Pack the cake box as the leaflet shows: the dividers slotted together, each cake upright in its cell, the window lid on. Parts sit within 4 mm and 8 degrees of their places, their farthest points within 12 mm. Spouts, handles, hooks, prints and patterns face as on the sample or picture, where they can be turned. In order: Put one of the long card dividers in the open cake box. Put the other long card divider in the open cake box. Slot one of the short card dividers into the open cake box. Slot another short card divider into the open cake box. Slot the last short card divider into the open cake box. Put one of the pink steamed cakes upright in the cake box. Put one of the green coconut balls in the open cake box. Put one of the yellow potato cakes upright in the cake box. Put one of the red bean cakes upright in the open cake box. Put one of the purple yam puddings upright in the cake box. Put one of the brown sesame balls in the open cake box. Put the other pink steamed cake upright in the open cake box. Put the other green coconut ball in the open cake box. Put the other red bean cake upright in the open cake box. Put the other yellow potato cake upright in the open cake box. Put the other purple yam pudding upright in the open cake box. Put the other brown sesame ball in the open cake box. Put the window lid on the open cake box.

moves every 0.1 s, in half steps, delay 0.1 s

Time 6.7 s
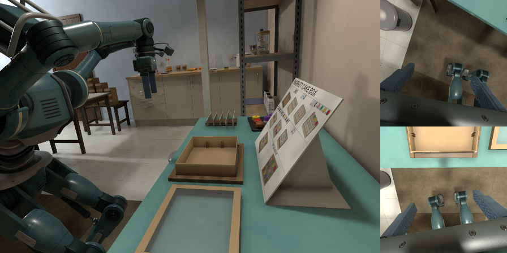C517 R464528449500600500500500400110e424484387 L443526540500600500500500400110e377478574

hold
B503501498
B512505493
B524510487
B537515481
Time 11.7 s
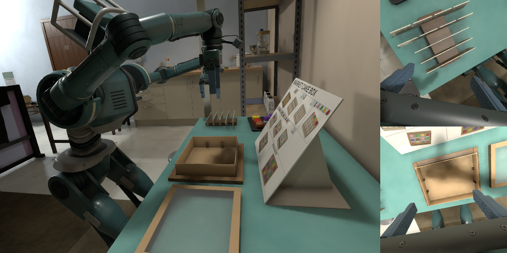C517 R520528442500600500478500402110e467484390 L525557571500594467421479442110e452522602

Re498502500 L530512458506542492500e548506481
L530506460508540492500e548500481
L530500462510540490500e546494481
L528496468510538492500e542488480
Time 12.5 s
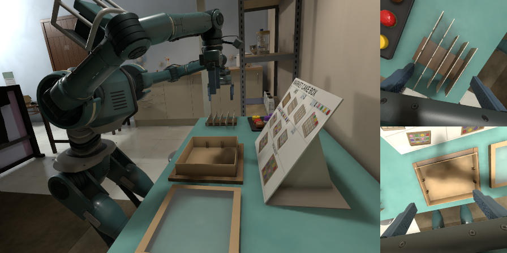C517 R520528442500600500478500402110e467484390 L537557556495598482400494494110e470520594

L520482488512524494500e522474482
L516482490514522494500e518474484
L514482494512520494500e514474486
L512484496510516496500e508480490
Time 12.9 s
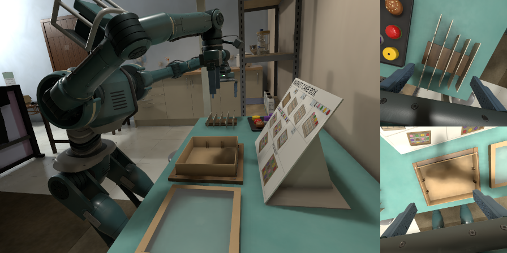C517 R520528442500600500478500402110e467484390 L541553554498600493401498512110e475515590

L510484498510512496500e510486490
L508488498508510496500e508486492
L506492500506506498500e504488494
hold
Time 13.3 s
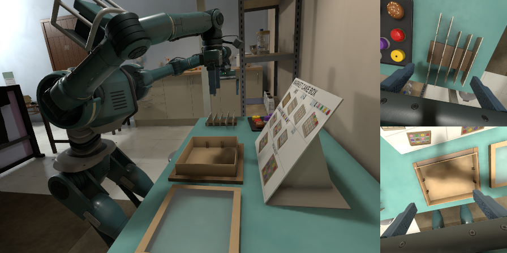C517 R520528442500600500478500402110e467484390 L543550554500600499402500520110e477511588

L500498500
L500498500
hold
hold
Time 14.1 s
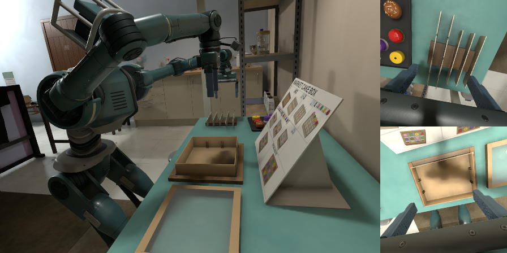C517 R517530437500600500478500402110e465485386 L544555553500600500403500522092e478511587

R451536403500502500500 L500578500500500500460
R449536401 L500554500500500500460
R449536401e435524419 L500526500500500498460
R451536403e429526425 L498510500500500500460
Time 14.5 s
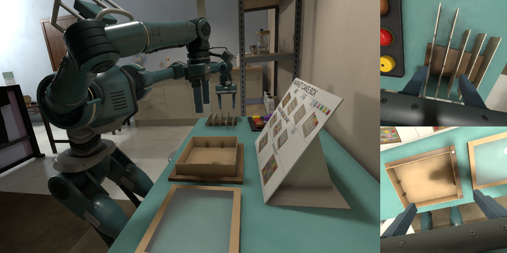C517 R507538417500600500478500403110e454489367 L544570554500600500402500522056e477516588

R451534403e427532431 L500500500500500500466
R451534403e425536437
R449536401e421538443
R449536401
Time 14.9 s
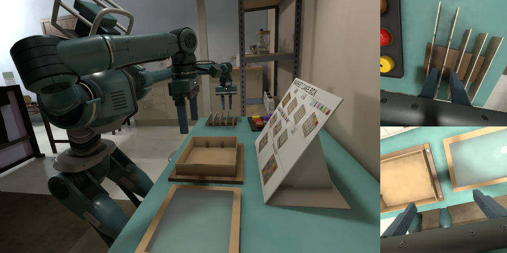C517 R496545396500600500478500403110e439496352 L544570554500600500402500522020e477516589

R451536403
R455534409
R463526426
R473518448
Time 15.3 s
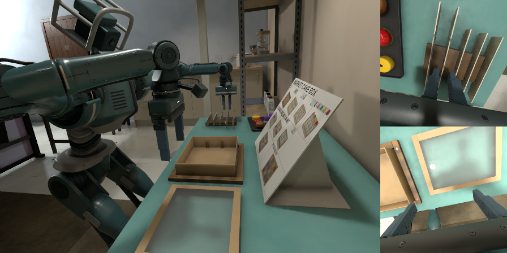C517 R486553376500600500478500403110e421506342 L544570554500600500402500522018e477516589

R486508474
hold
hold
hold
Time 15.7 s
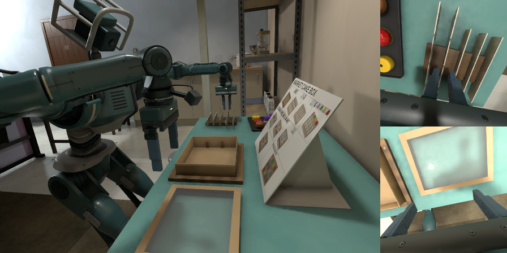C517 R483554371500600500478500403110e415509341 L544570554500600500402500522018e477516589

R500500500 L500514500
L500532500498500500500
L498546500
L500548500
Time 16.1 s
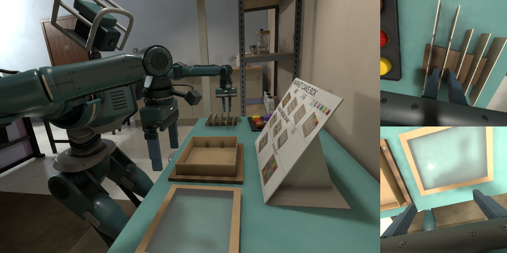C517 R483554371500600500478500403110e415509341 L544574554500600499402500522018e477517589

L500544500
L500534500
L500520500
hold
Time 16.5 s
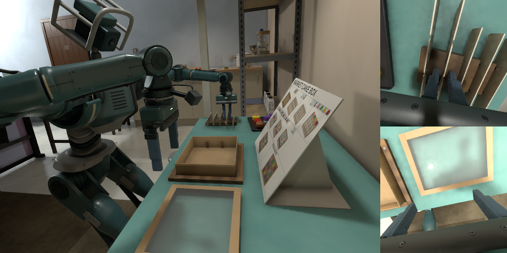C517 R483554371500600500478500403110e415509341 L544583554500600499402500522018e478520589

hold
L500500500500500500482
hold
hold
hold
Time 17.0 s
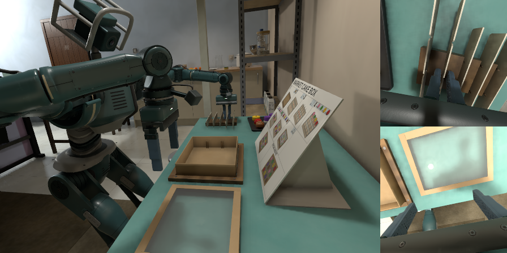C517 R483554371500600500478500403110e415509341 L544583554500600499402500522008e478520589

L500496500
L500476500e498486500
L500450498
R500500500 L498430488
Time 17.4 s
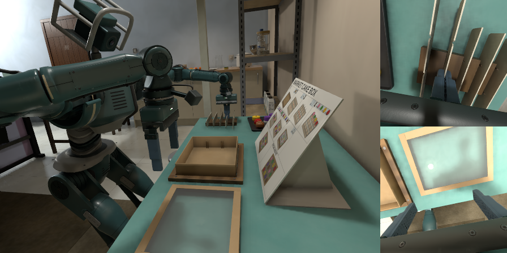C517 R483554371500600500478500403110e415509341 L544581554500600499402500522001e478519589

L494424474
L489446438
L481476406
L475496390e534484466
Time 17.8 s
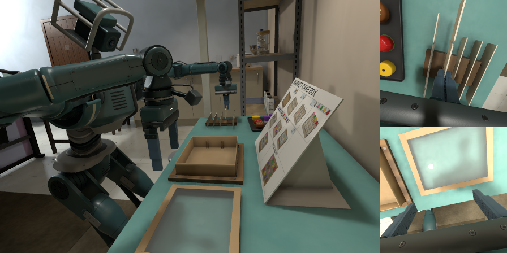C517 R483554371500600500478500403110e415509341 L542568547500600499402500522001e479515587

L473500388
L475500388
L475502386
L475500388
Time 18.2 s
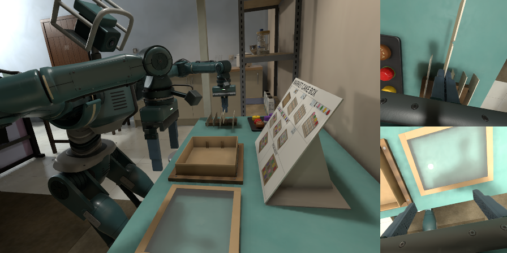C517 R483554371500600500478500403110e415509341 L537567524500600500402500522001e487513579

L475500388e543488436
L475500386e541484430
L475500388
L475500390
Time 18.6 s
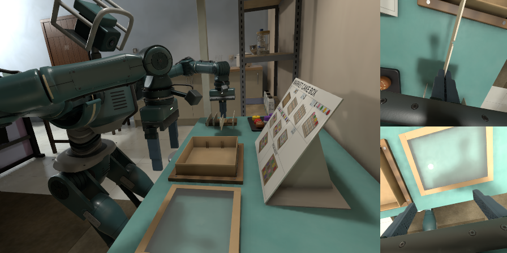C517 R483554371500600500478500403110e415509341 L532567499500600500402500522001e496511565

L475500390
L475500390
L475500390e521492406
L475500388e515492400
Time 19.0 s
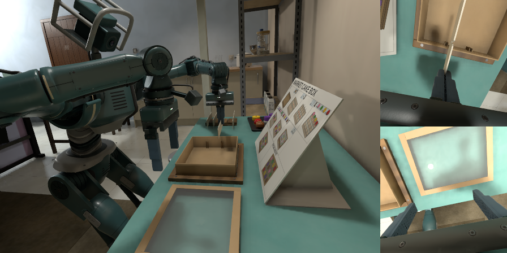C517 R483554371500600500478500403110e415509341 L527567476500600500402500522001e503510547

L477500390e509500400
L477504390e503506396
L477510392e495506400
L481514410e491506416
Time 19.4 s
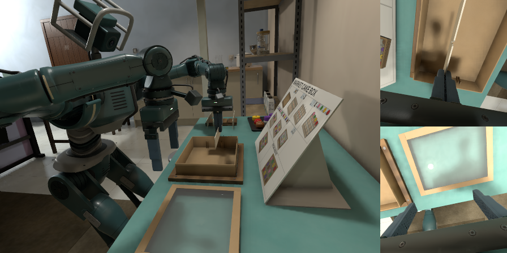C517 R483554371500600500478500403110e415509341 L522567452500600501402500522001e505510525

L487514436
L494508468
hold
L500500500
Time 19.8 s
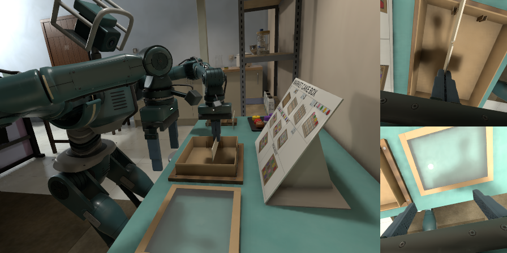C517 R483554371500600500478500403110e415509341 L518570437500600501402500522001e503511511

hold
L500502500
L504510502
L508522502
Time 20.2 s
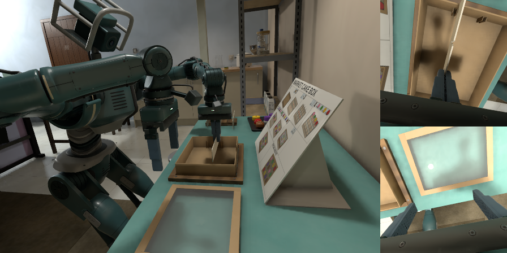C517 R483554371500600500478500403110e415509341 L518570437500600500402500522001e504511511

L506528502
L502528500
L500528500
L500528500
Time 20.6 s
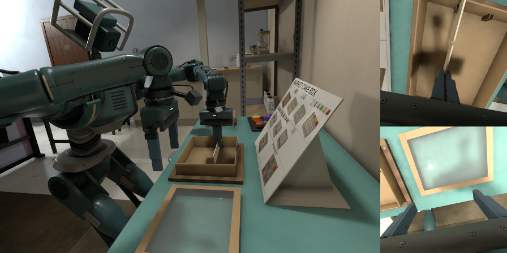C517 R483554371500600500478500403110e415509341 L519575438500600500402500522001e504514511

L500528500
L500528500
L500528500
L500524500
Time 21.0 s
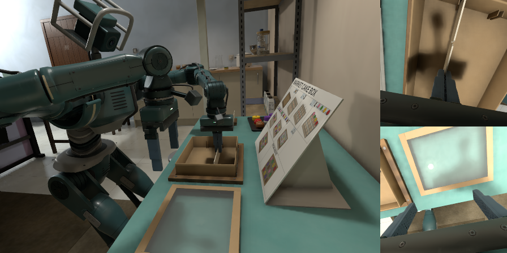C517 R483554371500600500478500403110e415509341 L520581438500600500402500522001e504518511

L500514500
hold
hold
L500502500500500500513
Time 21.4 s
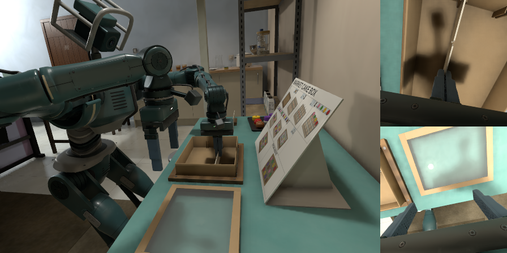C517 R483554371500600500478500403110e415509341 L520584438501600500402500522001e504519510

hold
hold
hold
L500492500
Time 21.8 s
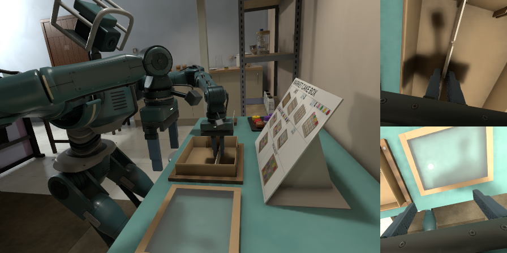C517 R483554371500600500478500403110e415509341 L520585438501600500402500522014e504520510

L500478500
L500460500e498470504
Re496494500 L500444500
L506440520500500500504
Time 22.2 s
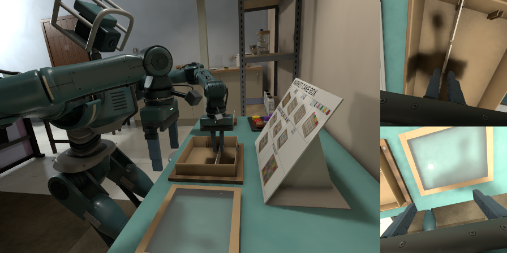C517 R483554371500600500478500403110e415509341 L520579438501600500402501522014e504517511

L517452558
L527470590
L529486600
L529494602
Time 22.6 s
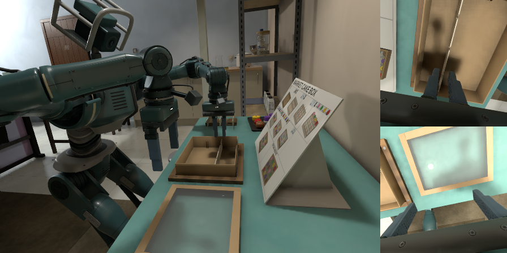C517 R483554371500600500478500403110e415508341 L523570451501600500402501522018e505511521

L529496602
L531496602e489496588
L529498602e483494586
L529498604e479498584
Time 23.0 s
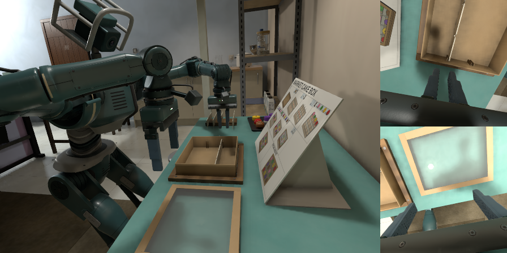C517 R483554371500600500478500403110e415508341 L530569473501600500402501522018e504511541

L529496602e477502576
L531496602e473504574
L531496602e471504568
L531496602e471504560
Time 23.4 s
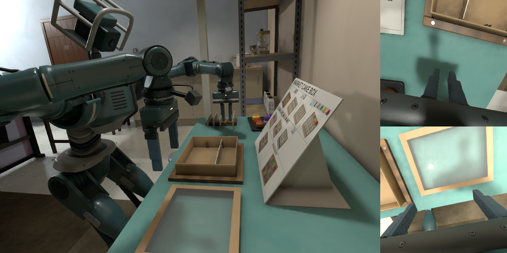C517 R483554371500600500478500403110e415508341 L536568495500600499402500522018e499511559

L531496602e467506560
L531496604e467504554
L529496604
L529498602
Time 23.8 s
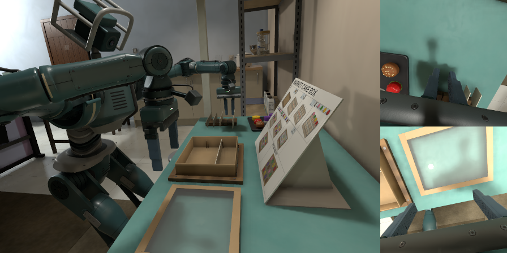C517 R483554371500600500478500403110e415508341 L542567517500600499402500522018e492512571

L531498602
L531502602
L529506602
L525510590e482502520
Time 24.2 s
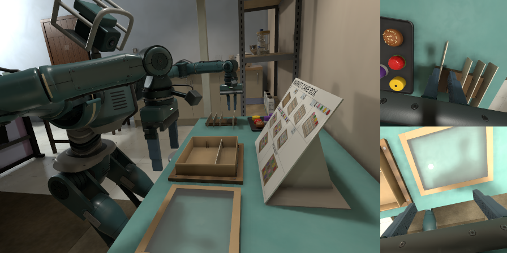C517 R483554371500600500478500403110e415508341 L549567539500600499403500522018e486514580

L521510568
L514506542
L506504520502500500500
hold
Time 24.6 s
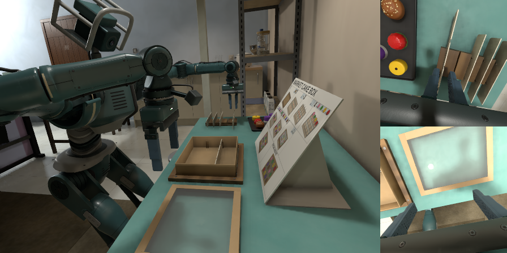C517 R483554371500600500478500403110e415508341 L552569552500600499403500522018e484515583

hold
hold
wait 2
L498500498
hold
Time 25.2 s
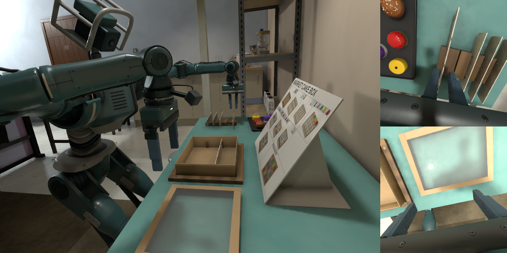C517 R483554371500600500478500403110e415508341 L552569552500600500403500522018e484515583

hold
hold
L500516500
L500532500
L498548500500498500500
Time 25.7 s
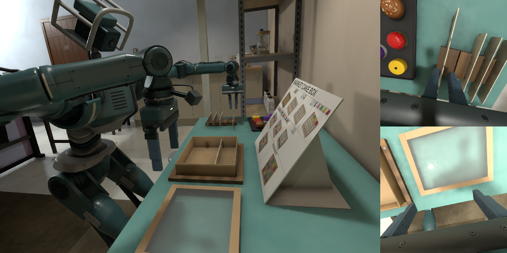C517 R483554371500600500478500403110e415508341 L552570552500600500403500522018e484515583

L500552500
L500548500
L500538500
L500522500
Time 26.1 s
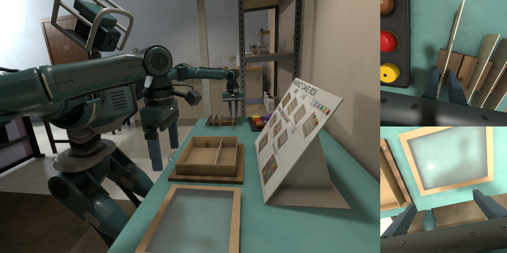C517 R483554371500600500478500403110e415508341 L552580552500600500402500521018e484519583

L500508500
hold
L500500500500500500482
hold
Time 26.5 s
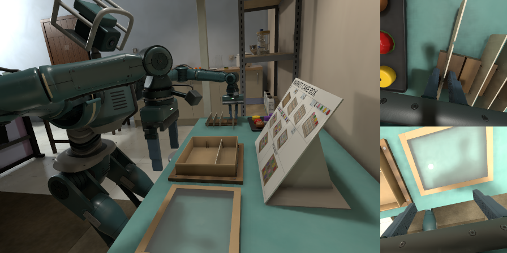C517 R483554371500600500478500403110e415508341 L552583552500600500402500521018e484520583

hold
hold
hold
hold
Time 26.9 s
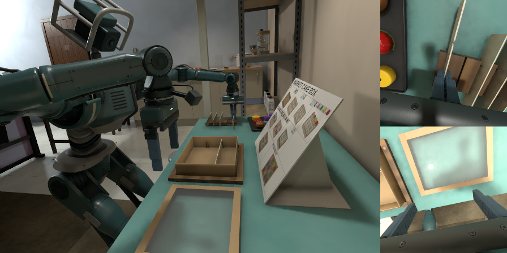C517 R483554371500600500478500403110e415508341 L552583552500600500402500521001e484520583

L500496500
L500476500
L500454498
L498434496e498470500
L496424488
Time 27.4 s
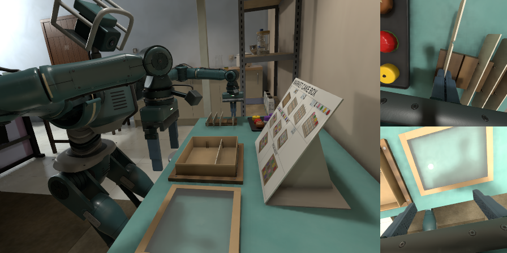C517 R483554371500600500478500403110e415508341 L552578552500600500402500521001e484519583

L482440458
L469466426
L459486408
L457496399
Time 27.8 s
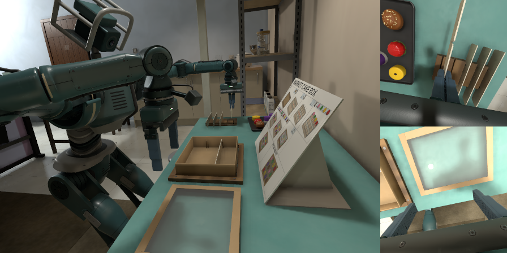C517 R483554371500600500478500403110e415508341 L549566543500600500402500521001e484514582

L457502399e520492476
L457502401e524490470
L457500399e528490462
L457500399e528492460
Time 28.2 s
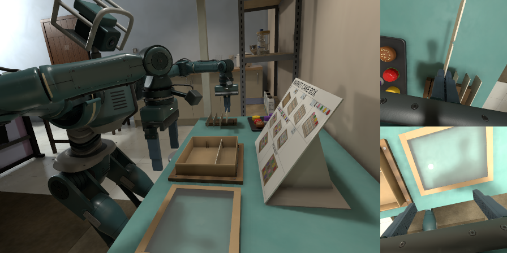C517 R483554371500600500478500403110e415508341 L539566522500600500402500521001e488512577

L457500401e531492454
L455498399e533492446
L457500401498500502500e531492444
L457500399e531490436
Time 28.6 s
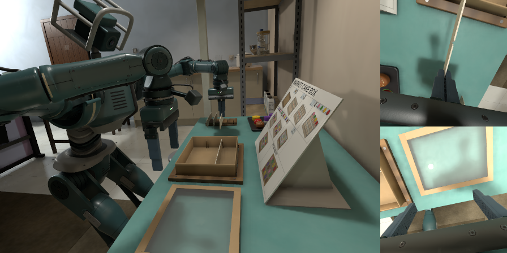C517 R483554371500600500478500403110e415508341 L530566501500600501402500521001e495510567

L457498399
L457500399
L457500401
L457500401e519490416
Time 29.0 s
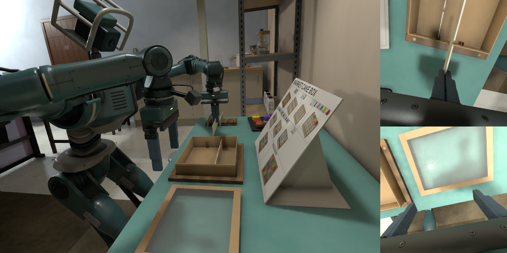C517 R483554371500600500478500403110e415508341 L521566480500600500402500521001e501509552

L457500401
L459502402
L459506402
L459510404
